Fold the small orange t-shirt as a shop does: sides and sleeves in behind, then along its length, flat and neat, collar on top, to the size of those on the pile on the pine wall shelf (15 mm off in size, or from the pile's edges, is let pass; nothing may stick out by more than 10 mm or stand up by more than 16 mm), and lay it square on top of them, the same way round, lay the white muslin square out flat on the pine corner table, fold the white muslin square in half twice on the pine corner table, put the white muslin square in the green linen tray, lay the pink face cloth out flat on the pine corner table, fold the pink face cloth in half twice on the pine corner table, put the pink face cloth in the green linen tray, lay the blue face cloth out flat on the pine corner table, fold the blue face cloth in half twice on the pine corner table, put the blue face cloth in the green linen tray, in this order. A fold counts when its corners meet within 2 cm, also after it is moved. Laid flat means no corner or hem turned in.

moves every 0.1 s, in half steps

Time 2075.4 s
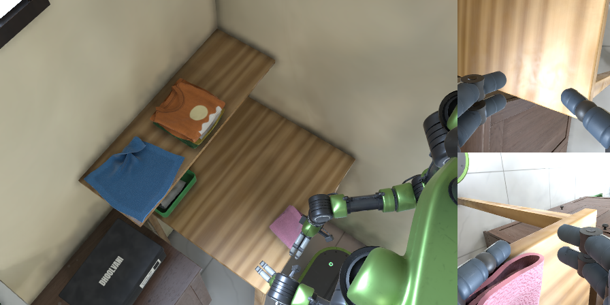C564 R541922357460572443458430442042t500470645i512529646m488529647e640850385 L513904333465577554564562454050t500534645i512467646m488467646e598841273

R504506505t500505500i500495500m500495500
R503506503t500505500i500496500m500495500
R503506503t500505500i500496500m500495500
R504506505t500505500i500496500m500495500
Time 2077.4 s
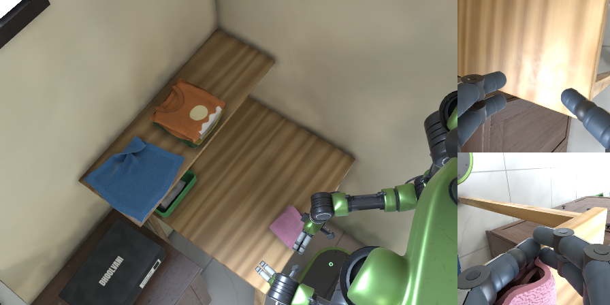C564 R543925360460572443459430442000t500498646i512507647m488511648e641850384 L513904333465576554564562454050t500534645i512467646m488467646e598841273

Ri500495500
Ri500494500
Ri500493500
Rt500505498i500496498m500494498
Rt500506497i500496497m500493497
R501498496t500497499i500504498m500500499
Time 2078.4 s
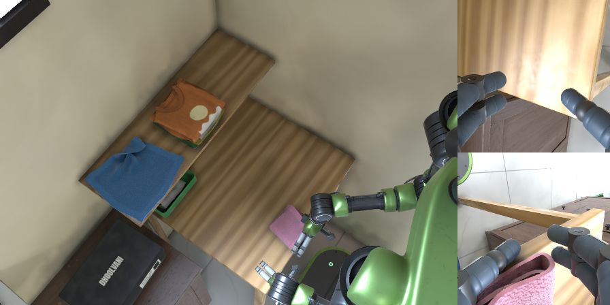C564 R543924359460572443458430441034t500475647i512524647m488527647e641850384 L513904333465577554564562454050t500534645i512467646m488467646e598841273

R493486485
R495486485
R495488485
R495488487
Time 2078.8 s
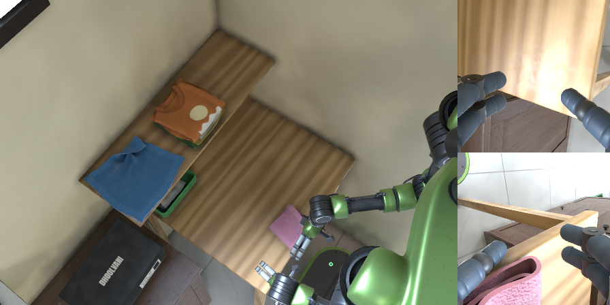C564 R542922356460572443458431441050t500466646i512533647m488533646e640850385 L513904333465577554564562454050t500534645i512467646m488467646e598841273

R495488487
R497490491
hold
hold
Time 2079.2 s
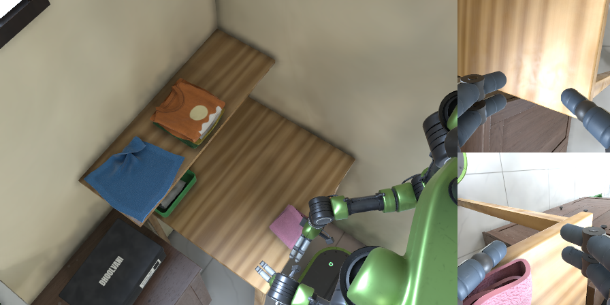C564 R541921355460572443458431441050t500466646i512533647m488533646e640850385 L513904333465577554564562454050t500534645i512467646m488467646e598841273

hold
R511500496
R523500492500502500500 L503500501
R532500489500504500500
R537500490
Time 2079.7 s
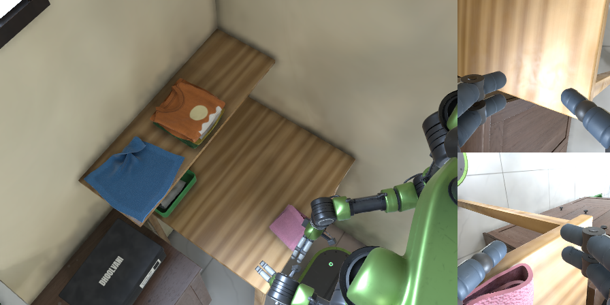C564 R543921354460572444458431442050t500466646i512533647m488533646e642850386 L513904333465577554564562454050t500534645i512467646m488467646e598841273

R535500492500506500500 L503500501
R532500495499508498500
R528498501499514496500 L501500502
R523496505496518493500 L501500502
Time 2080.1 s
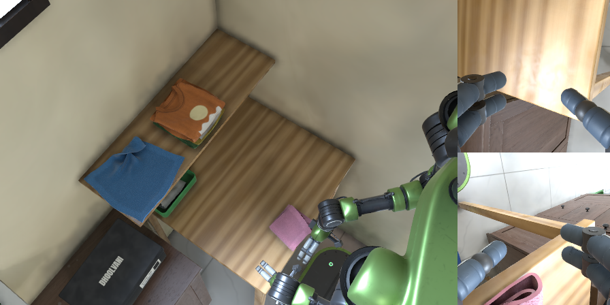C564 R548921353458572445455431444050t500466646i512533647m488533646e647849388 L513904334465577554564562454050t500534645i512467646m488467646e598840273

R519496513495522491500 L501500502
R516496516492526490500
R513494519494528487500 L503500501
R513494521493528485500 L503500503
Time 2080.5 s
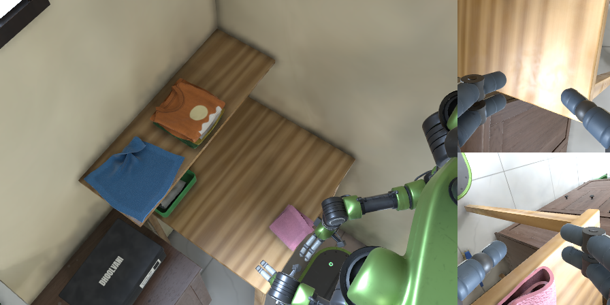C564 R551920355455573448446431451050t500466646i512533647m488533646e650848387 L513904334465577554564562454050t500534645i512467646m488467646e597841272

R512494521493528485500 L506500504
R512496521492528488500 L508500506502502499500
R512494521492528488500 L516504509504504499500
R512494521494528487500 L523506513506504498500
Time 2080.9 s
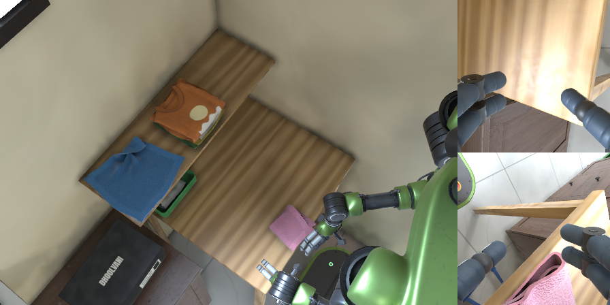C564 R553919359452574453433434465050t500466646i512533647m488533646e651847386 L514904335465576555564562454050t500534645i512467646m488467646e597840271

R512494523494528487500 L531510517506504498500
R512494521494528487500 L537510521508506497500
R512496521492528488500 L539512523508506497500
R512496521492528490500 L542512524508508497500
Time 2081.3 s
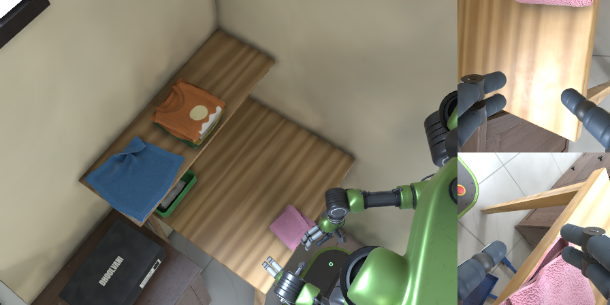C564 R555918362450576457425438478050t500466646i512533647m488533646e653847384 L520906338468575558564563455050t500534645i512467646m488467646e597839267

R512496523492530494500 L542512524508506497500
R514496523491530499500 L542514524508506497500
R514498523491532503500 L541514522509506497500
R514498523490532508500 L541514522509508497500
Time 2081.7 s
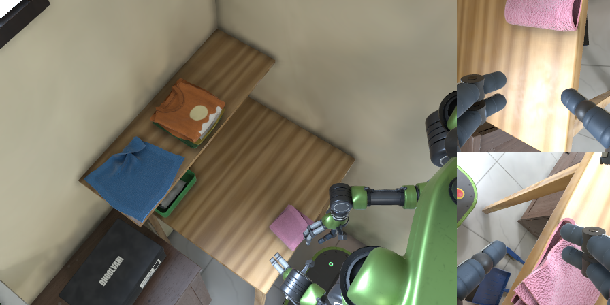C564 R556918366445575462421439494050t500466646i512533647m488533646e657845381 L526908342471573562563564455050t500534645i512467646m488467646e596838261

R514500523490532508500 L541514522510508499500
R514500523491532510500 L539516523508508499500
R514500523491532510500 L539516523508506499500
R514500523491532510500 L537518523508506499500
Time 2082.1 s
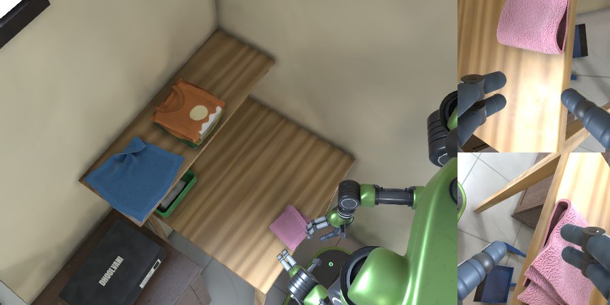C564 R558918370436570469424436511050t500466646i512533647m488533646e662843377 L532910346474570567561565456050t500534645i512467646m488467646e592837255

R512498523491532510500 L539518523510506499500
R514498523491532510500 L537518523510508499500
R512498523491532510500 L537518523510508499500
R515500525490532508500 L537518521510508499500
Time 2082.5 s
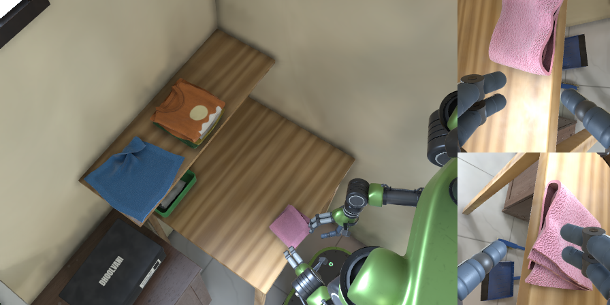C564 R560917374428565477431433527050t500466646i512533647m488533646e667840372 L538913349477566571560567457050t500534645i512467646m488467646e587836250

R512500523490532508500 L537518523510508499500
R514500523490530508500 L537518521508506499500
R510500516494522506500 L527514516506504500500
hold
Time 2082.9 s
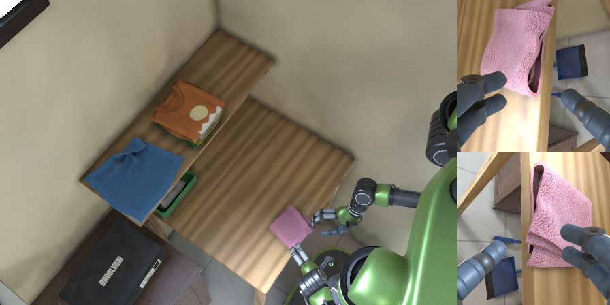C564 R562917377422561486439432541050t500466646i512533647m488533646e669837367 L544915353479563575559569458050t500534645i512467646m488467646e579836246

hold
L503500501
hold
hold
R497500497499498503500 L492486509496500493500
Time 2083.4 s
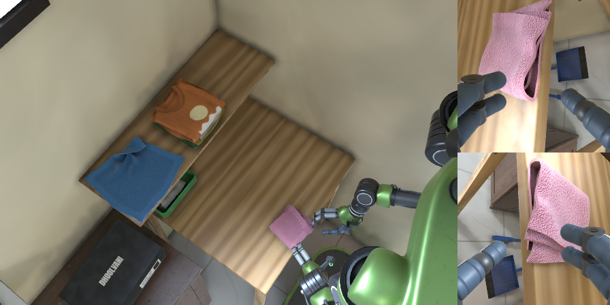C564 R562917378422561487440432542050t500466646i512533647m488533646e670837366 L545916353479562575559569459050t500534645i512467646m488467646e578836245

R494500496 L484474516492500488500
R493500492498496505500 L477466525488500483500
R493500492 L470466529487502481500
R493500492498494505500 L461472534488502483500
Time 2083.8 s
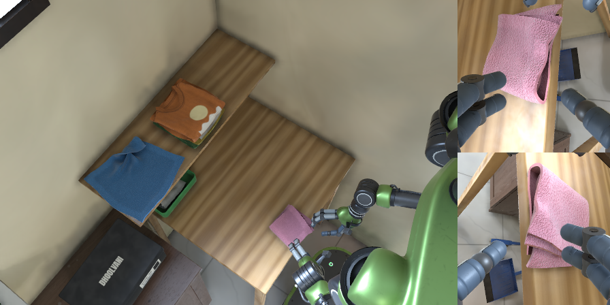C564 R562917377421559485441431542050t500466646i512533647m488533646e670837366 L542912356484567572564563455050t500534645i512467646m488467646e581839252

R491500492 L452480540490502484500
R491500492498494505500 L443488543493502485500
R490500491498496505500 L437494545494502487500
R490500491498496505500 L433498546494502487500
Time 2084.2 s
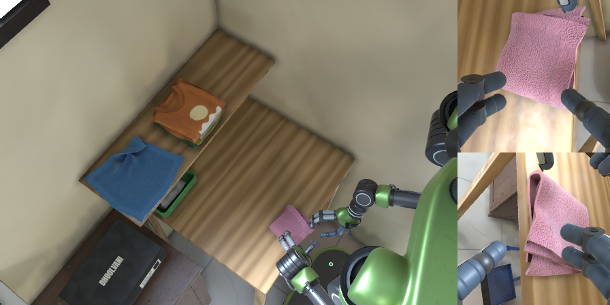C564 R560917375420557482442430541050t500466646i512533647m488533646e669838367 L534909362491572569568555452050t500534645i512467646m488467646e579845265

R490500491499496504500 L432500548494502487500
R490500491500496506500 L436502549494500489500
R491500492500496506500 L443506549495500491500
R491500492501496508500 L457514546497500492500
